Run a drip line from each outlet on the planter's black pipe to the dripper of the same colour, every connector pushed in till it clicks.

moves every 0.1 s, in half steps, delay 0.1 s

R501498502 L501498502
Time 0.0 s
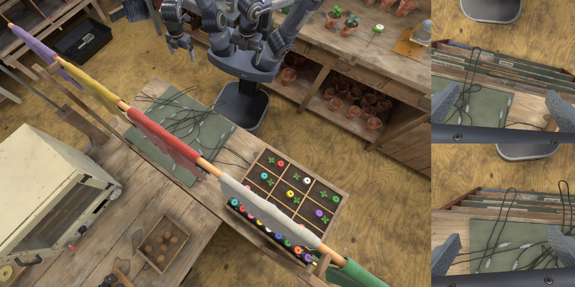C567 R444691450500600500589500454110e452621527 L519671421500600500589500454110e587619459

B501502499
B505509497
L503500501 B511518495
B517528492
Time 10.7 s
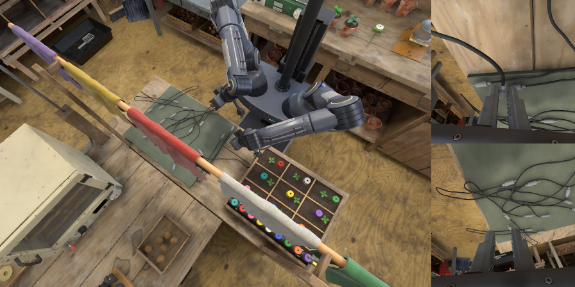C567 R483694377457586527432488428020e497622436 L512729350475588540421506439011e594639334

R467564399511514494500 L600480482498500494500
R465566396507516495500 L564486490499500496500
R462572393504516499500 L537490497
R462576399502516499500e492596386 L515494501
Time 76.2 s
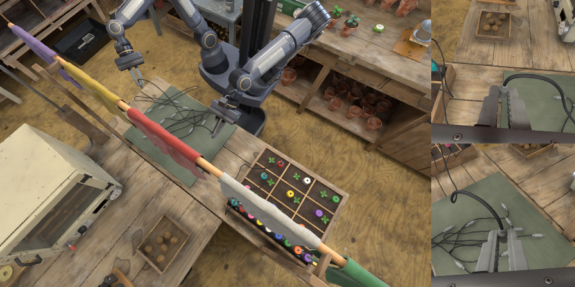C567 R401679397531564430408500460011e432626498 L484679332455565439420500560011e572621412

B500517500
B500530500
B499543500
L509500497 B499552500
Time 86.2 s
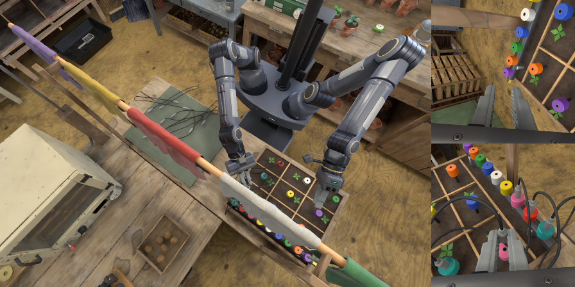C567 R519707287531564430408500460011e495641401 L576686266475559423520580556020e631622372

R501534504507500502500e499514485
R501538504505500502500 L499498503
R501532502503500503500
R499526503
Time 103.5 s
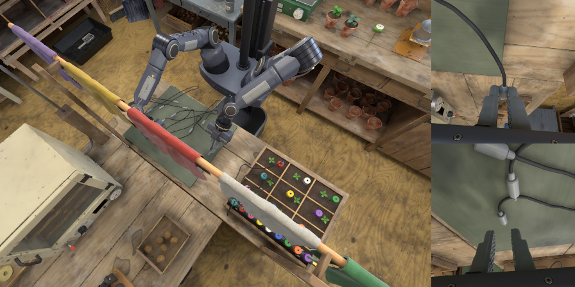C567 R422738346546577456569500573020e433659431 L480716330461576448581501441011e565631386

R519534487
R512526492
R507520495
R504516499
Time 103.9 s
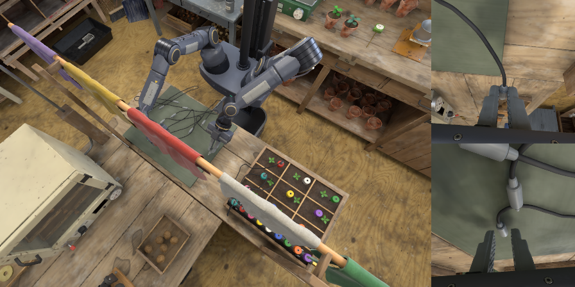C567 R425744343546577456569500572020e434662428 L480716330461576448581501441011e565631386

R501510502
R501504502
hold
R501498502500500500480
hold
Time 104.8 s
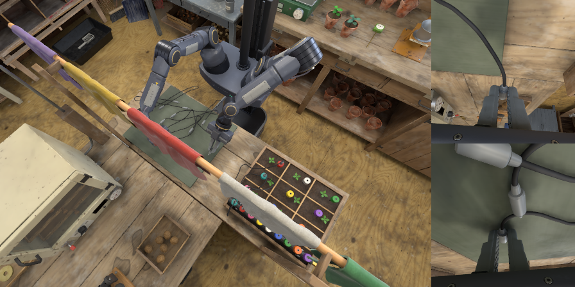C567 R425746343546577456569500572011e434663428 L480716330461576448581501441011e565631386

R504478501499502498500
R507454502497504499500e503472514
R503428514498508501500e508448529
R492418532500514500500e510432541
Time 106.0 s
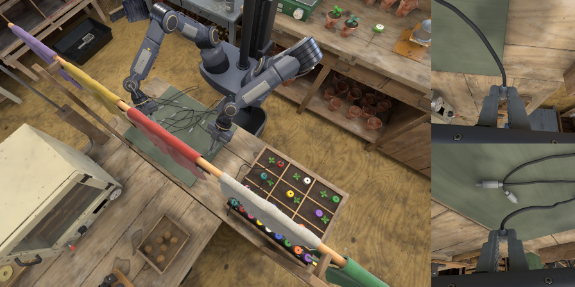C567 R403726366525576440592500538011e434639450 L480716330461576448581501441011e565631386

R440566528500522500500
R450568522501518502500e462532494
R461560516501514502500
R474548511500510500500
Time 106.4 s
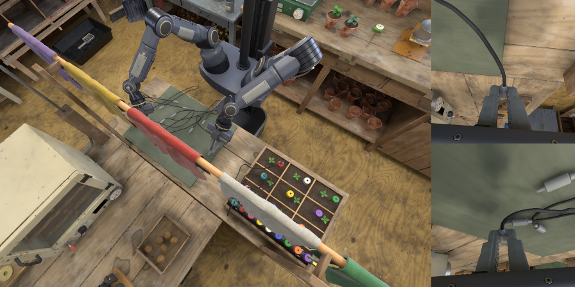C567 R393738371517577438597500526011e428643449 L480716330461576448581501441011e565631386

R489534506
R497528503500502500510
R501514502498500501509
hold
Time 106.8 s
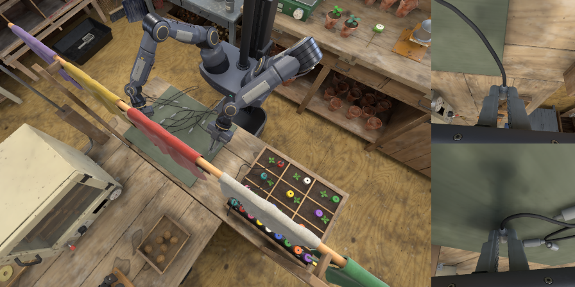C567 R390746371515576437597500523011e424648448 L480716330461576448581501441011e565631386

hold
R501498502
hold
hold
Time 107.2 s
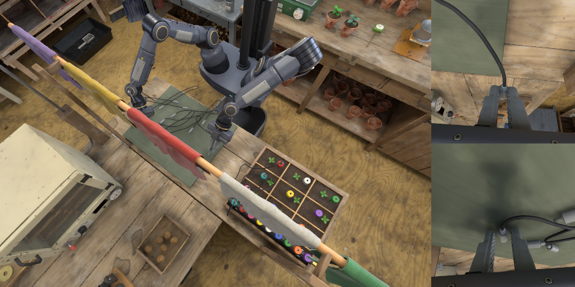C567 R390746372515576437597500523020e423648448 L480716330461576448581501441011e565631386

hold
hold
hold
hold
R501488502
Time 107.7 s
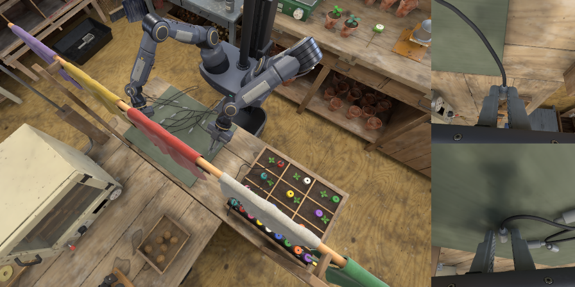C567 R390746372515576437597500523020e423648448 L480716330461576448581501441011e565631386

R505472502496502501500
R515440499492504501500
R526416495487510498500
R538412487483538495500
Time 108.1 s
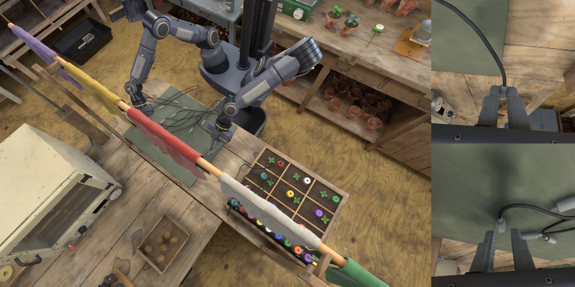C567 R391740371514574435598501522020e425644451 L480716330461576448581501441011e565631386

R546430480486568490500
R545454482493582487500
R536476487499582490500
R525490491502568495500e552484486
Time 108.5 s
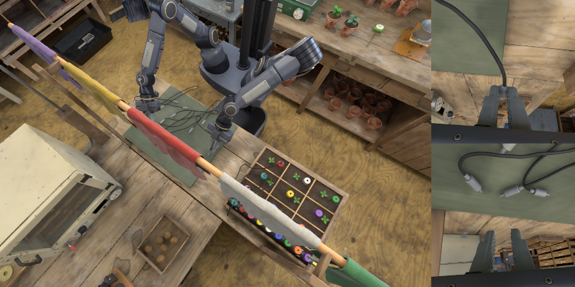C567 R400725368489568427598496481020e437632459 L480716330461576448581501441011e565631386

R518498496506552498500e544494476
R516502498506546498500e537500474
R516504498506548498500e534506469 L501498502
R520508495508564497500
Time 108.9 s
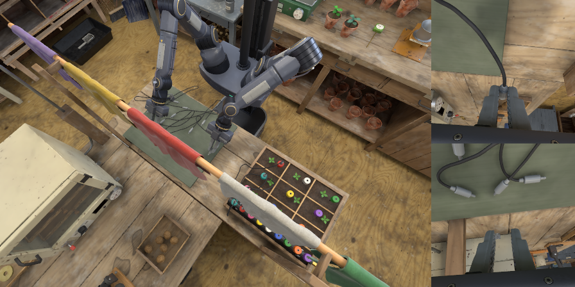C567 R404724366462571440581494442020e446629455 L480716330461576448581501441011e565631386

R523516494509578497500
R525530498511576494500
R519538500511564494500
R509536501508542497500
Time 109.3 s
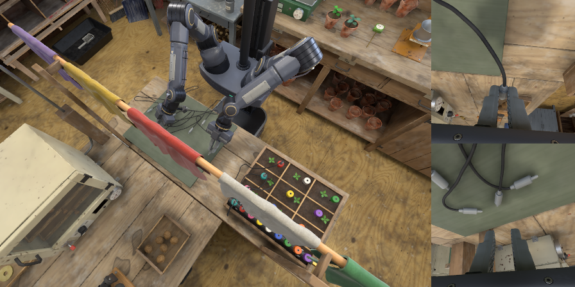C567 R409728365441575469543496410020e455635443 L480716329461576448581501441011e565631386

R503526501504520501500
R499512503
hold
hold
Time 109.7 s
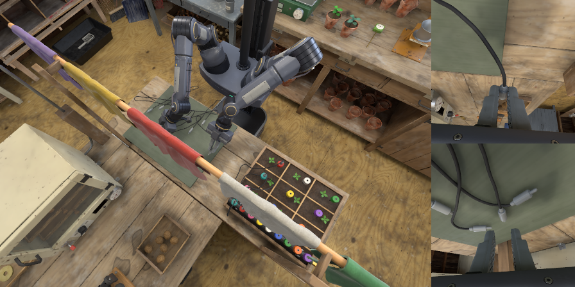C567 R410734364438577485524500403020e457641435 L480716330461576448581501441011e565631386

hold
R499498503
hold
R496498501
hold
R499498503
hold
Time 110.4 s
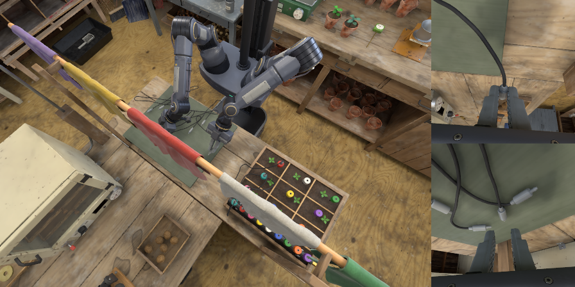C567 R410734364438577484524500403020e457641435 L480716330461576448581501441011e565631386

hold
R494510500500498500500
R482530498500492500500
R475544496500490500500
R476544498500490500500
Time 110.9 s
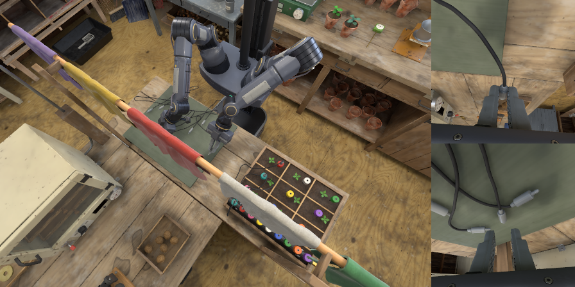C567 R407738364438577482527500404020e455644433 L480716330461576448581501441011e565631386

R482536498499492498500
R489528500
R496518501
hold
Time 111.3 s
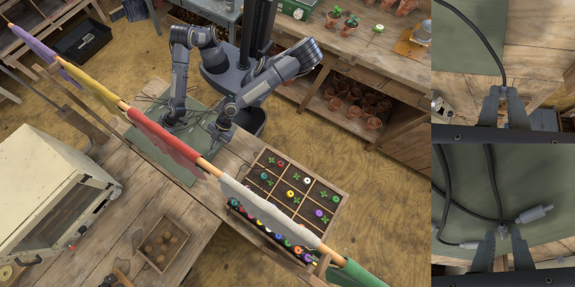C567 R404745363440577480532500405020e454646431 L480716330461576448581501441011e565631386

hold
R501498502500500500480
hold
hold
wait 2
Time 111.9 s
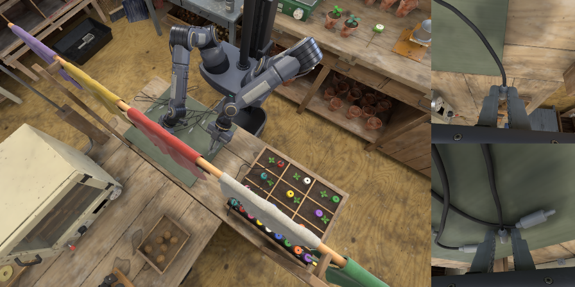C567 R404746363440577480532500405016e454647430 L480716330461576448581501441011e565631386

hold
hold
hold
R499488504498500501500 L501488502496500499500
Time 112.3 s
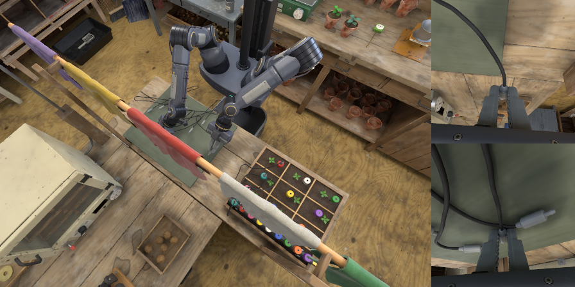C567 R404746363440577480531500405010e454647430 L480716330461576448581501441011e565631386

R500474506496502501500 L501472502494498502500
R502444516491504499500 L501442504493492511500
R502418531487510492500 L503420503497480520500
R505404549475526473500 L504422505508462535500
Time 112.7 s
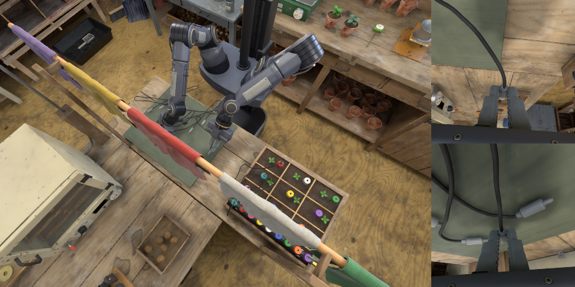C567 R404740364439576479530497405010e455643433 L480710329461574445582501443011e566629389

R508412559469542454500 L502442506524446549500
R509424561467550442500 L501460504534440554500
R512434557469550437500 L504470505538440554500
R514440559470552432500 L504474505538440554500
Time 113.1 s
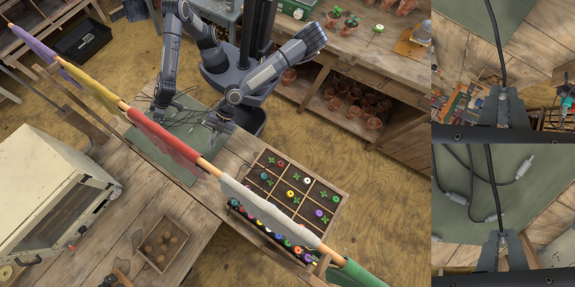C567 R406722375456586475501473404010e447630454 L481697330459569441591534477011e569626397

R516442556470552432500 L505476507538442554500
R516440558472552432500 L505478507541440556500
R514442559474550433500 L505482507540442554500
R514438559473548431500 L502482506540442554500
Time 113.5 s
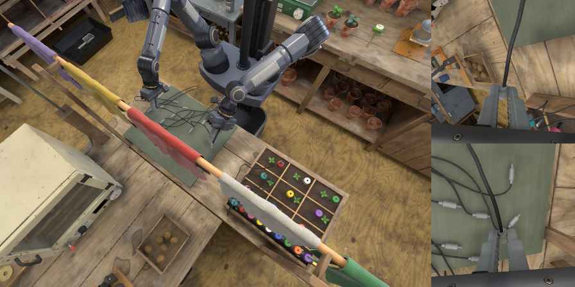C567 R409709387489593465450464421010e439625476 L481692331456569443569567529011e571624401

R514434563472548432500 L504484505542442553500
R512426570470550432500 L504484505543442555500
R509418573469550437500 L504482505543442555500
R506416572470542451500 L505482507545442554500
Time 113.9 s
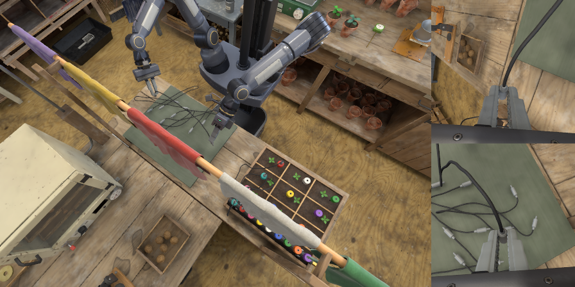C567 R412696400516582445414485451010e440622496 L482689332453569445520569570011e572623404

R504424564474532469500 L506482506545442554500
R503446544483520487500 L506480504544444552500
R502470525 L504480505544446552500
R501488510498502501500 L504476505540452547500
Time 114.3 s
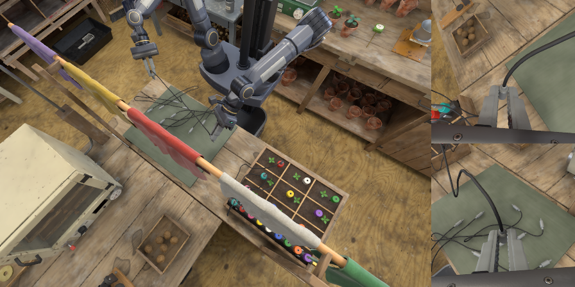C567 R413680413519565426403501476010e451621513 L483685333449568447464539585011e573622408

L504472505534458541500
L504474505521472531500
L504480505509486518500
L503488503503494508500
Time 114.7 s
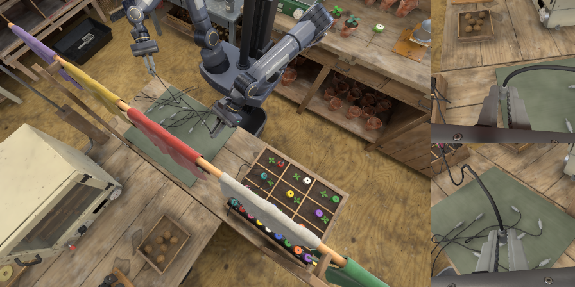C567 R412679414518564426403500477010e452621514 L483680333445565448433503575011e574622411

hold
L503498501
hold
hold
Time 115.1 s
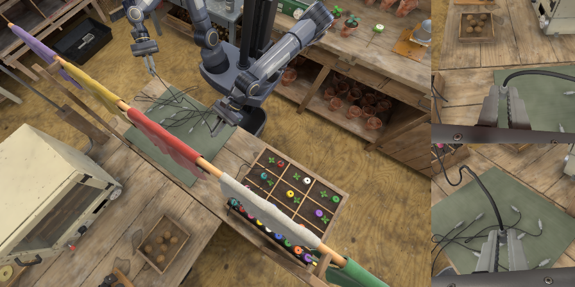C567 R412679414518564426403500477010e452621514 L483679334444564447431500573011e575621412

hold
L501498502
hold
R503498503
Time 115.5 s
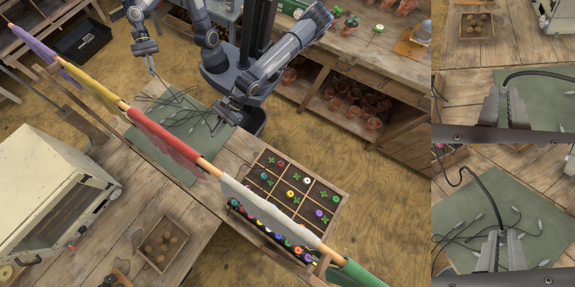C567 R412679414518564426403500477010e452621514 L483679334444564447431500573011e575621412

hold
hold
R503500501
hold
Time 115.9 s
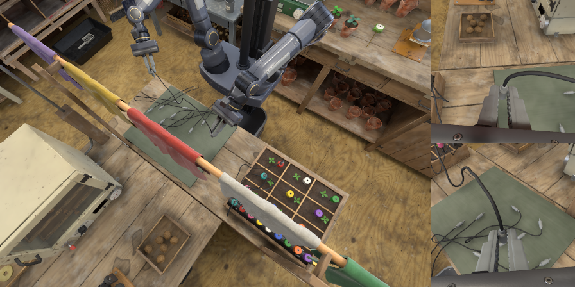C567 R413679414518564426403500477010e452621514 L483679334444564447431500573011e575621412

hold
hold
B500502500
B500509500
B500518500
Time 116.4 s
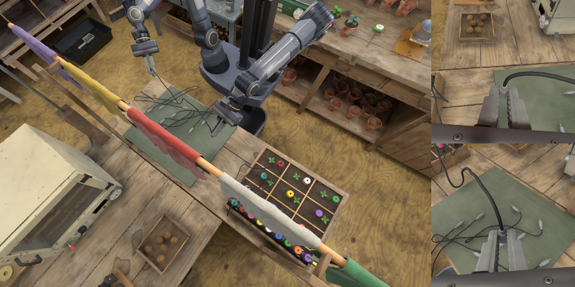C567 R413679414518564426403500477010e452621514 L483679333444564447431500573011e575621412

B500528500
B500537501
B500545501
B500551501
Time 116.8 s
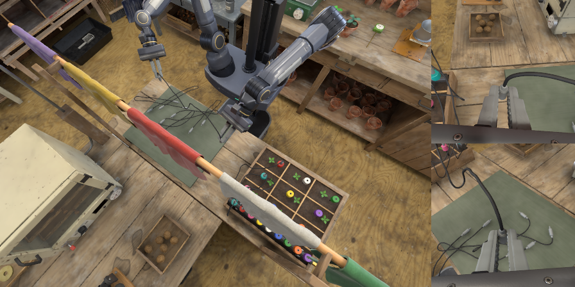C567 R424679406518564426403500476010e461621508 L494679326444564447431500573011e584621406

B500558501
B500564501
B500567501
B500570501
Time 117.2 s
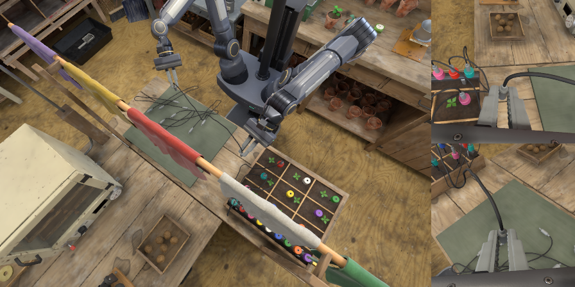C567 R447679388519564426403500476010e485621489 L518679308444564447431500572011e609621388

R501498502 B500572501
B501570501
B501569501
B500566500
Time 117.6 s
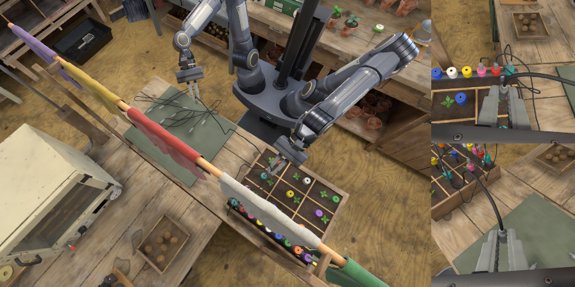C567 R468679372519564426403500476010e504621475 L539679292444564447431500572011e627621374

B500564500
R503498503498500501500 L503498503 B500557501
B500550501
B500543501
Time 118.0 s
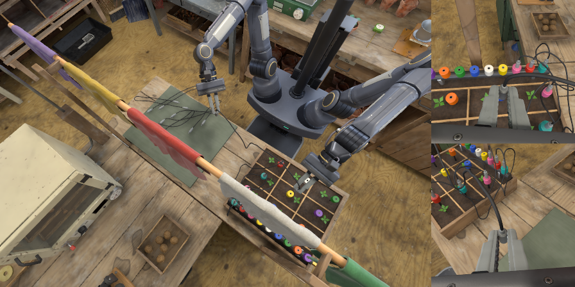C567 R489679356519564426403500476010e525621459 L561679277444564447431500572011e649621358

B500534500
B500525500
B500517500
hold
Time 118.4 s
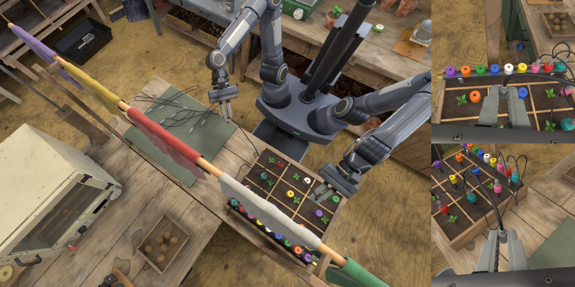C567 R500679349519564425403500476010e537621450 L571679269445564447431500572011e661621350

hold
hold
hold
hold
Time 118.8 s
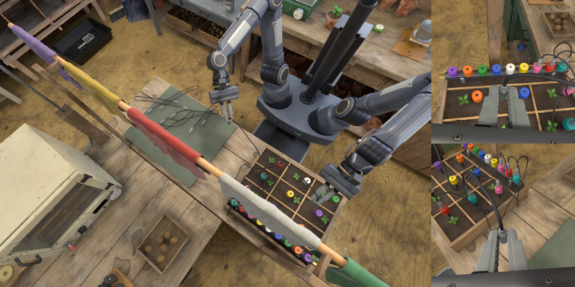C567 R500679348519564425403500476010e539621449 L572679269445564447431500572011e663621349

hold
hold
hold
hold
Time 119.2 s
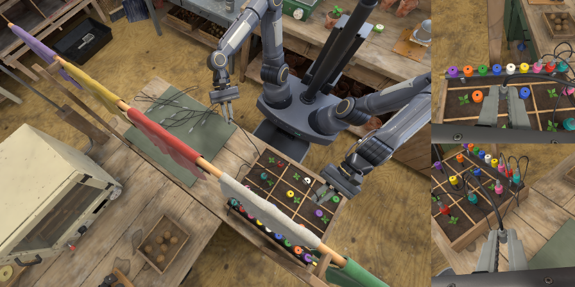C567 R501679348519564425403500476010e539621449 L572679269445564447431500572011e663621348

R509504497 L494502500
R521512488 L481508494
R545528471 L454518482500504500500
R565540456 L427526468500508500500
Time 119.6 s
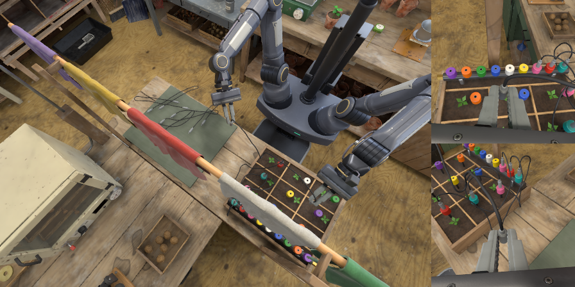C567 R503681346519564425403500476010e539621449 L569680268445564447431500572011e662622346

R577548447 L401532459500512500500
R574546451 L388534455499514503500
R556534465 L385546456499516503500
R534518482 L397560460499516503500
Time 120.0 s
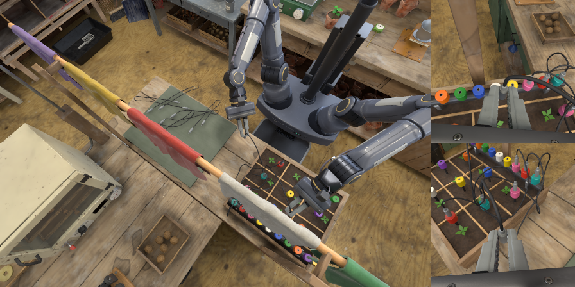C567 R518691335519564426403500476010e536621445 L548688259440564452438500578011e650628327

R515506495 L422572470498514501500
L448576480498508501500
R501498504 L473556490
L490534497
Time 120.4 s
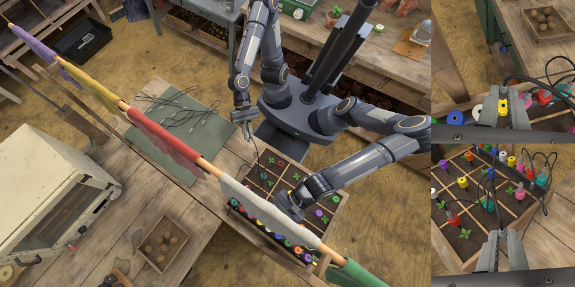C567 R521693334519564425403500476010e535621444 L532703253436564457444500583011e637638312

L501512502
L503504501
hold
hold
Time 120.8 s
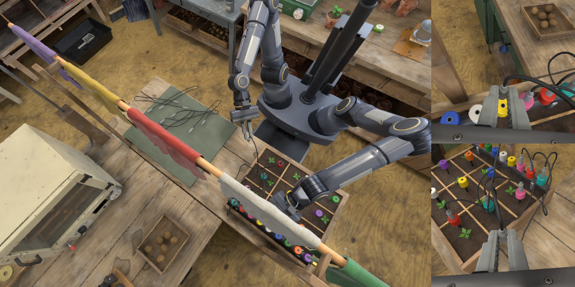C567 R521693334519564425403500476010e535621444 L532706253436564457444500583011e634639311

hold
L501498504500502500500
L501508504502502499500
L499526504505500496500
L498536507504500494500
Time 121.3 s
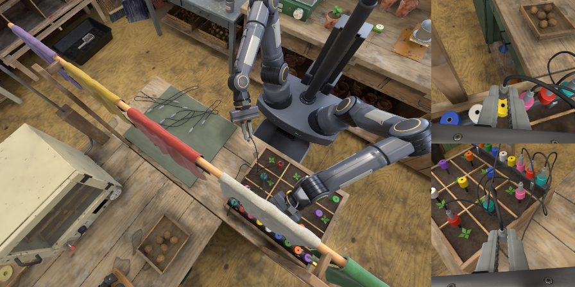C567 R521693334519564425403500476010e535621444 L532707253436564458445500583011e634640310

L498534507502500495500
L499528504
L501522502
L501522502
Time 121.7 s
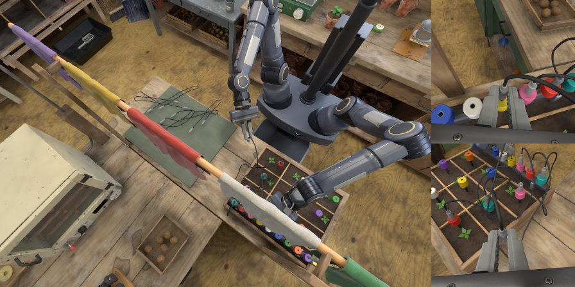C567 R521693334519564425403500476010e535621444 L531715254438567459445500583011e631642309

L501524502
L501530502
L501538502
L501534502
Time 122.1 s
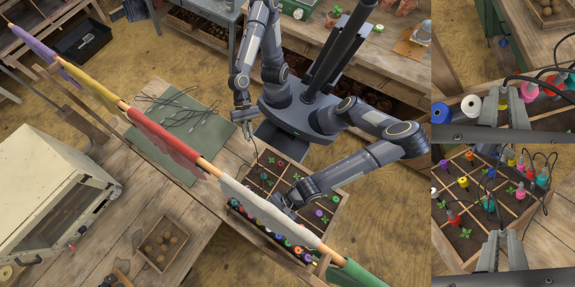C567 R521693334519564425403500476010e535621444 L531717254437566458445500583011e630642309

hold
L503526501
L503512501
L503506501
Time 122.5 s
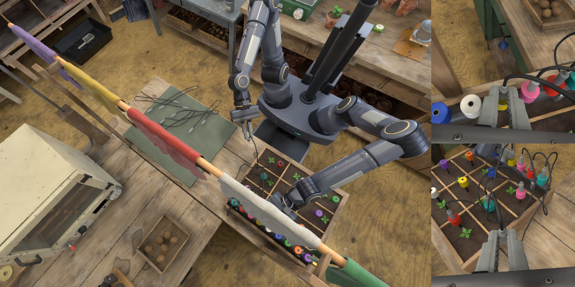C567 R521693334519564425403500476010e534621443 L531717253436564458445500583011e629641309

L501504502
hold
hold
hold
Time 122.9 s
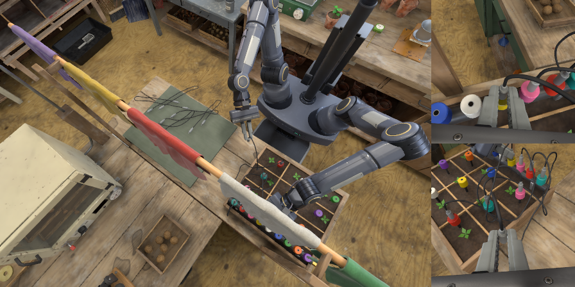C567 R521693334519564425403500476010e535621444 L531717253438566459445500583011e630642309

L501498502500500500500
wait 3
L501498502500500500510
L501498502500500500509
hold
hold
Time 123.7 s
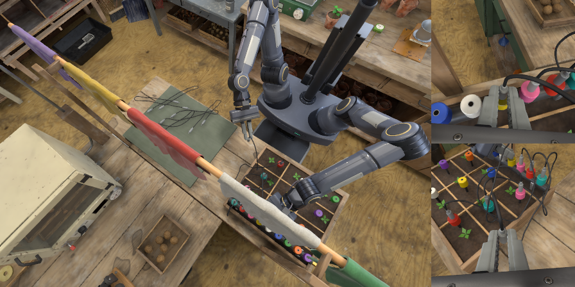C567 R521693334519564425403500476010e535621444 L531717253438566459445500583021e630642309

R504500499 L505498502
R510502492 L511494507499500498500
R522502479 L519478512497500499500
R538502459 L533450520494500500500
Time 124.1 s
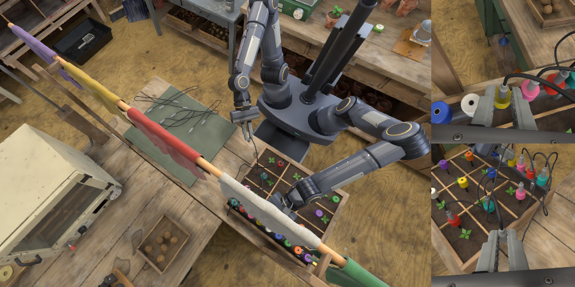C567 R522693332519564425403500476010e534621442 L532716254438567459445500583020e632640310

R556502438 L547420524488500502500
R572500422 L555398523484498503500
R582496414 L565388517480496503500
R583494411 L580392506476496493500
